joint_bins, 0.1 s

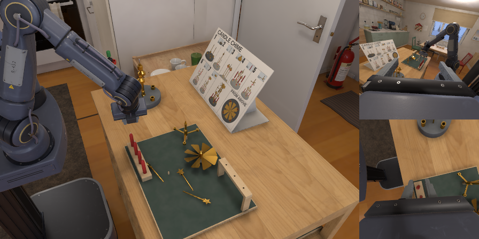R joints -40 34 -66 113 44 59 50, 409 -238 149, 7 45 -89, 99 -16 0, 30. L joints -41 -33 -68 100 37 93 92, 285 293 460, 35 -93 -10, -92 -36 12, 110. Torso joints 576. Base. Camera 259 -1010 827, 30 68 -66, 91 -42 -1

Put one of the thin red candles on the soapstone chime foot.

137 132 133 128 133 127 120 70 128 128 128 128 128 128 128 255 128 128 128 128
